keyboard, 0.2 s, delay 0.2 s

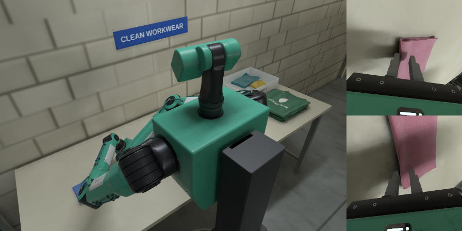R -192 991 858, 47 82 32, 67 -57 48, 22. L -292 992 1010, 47 81 34, 66 -58 47, 22. Base. Camera 1025, -3 58 81, 100 5 0

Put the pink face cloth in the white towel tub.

R> a1 r1 L> a1 r2
